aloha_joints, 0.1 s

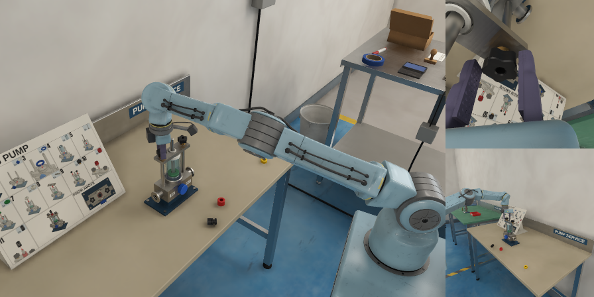R joints -17 70 -51 41 -102 -100 151, 761 28 1011, -1 0 -100, -71 70 1, 39. Torso joints 595. Base. Camera 219 840 1752, 32 -74 -59, -90 -43 5
[-0.290, 1.226, -0.895, 0.723, -1.772, -1.743, 2.632, 0.54, 0.595, 0.000, 0.000, 0.000]

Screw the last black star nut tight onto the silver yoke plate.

[-0.301, 1.218, -0.922, 0.763, -1.751, -1.738, 2.225, 0.54, 0.595, 0.000, 0.000, 0.000]
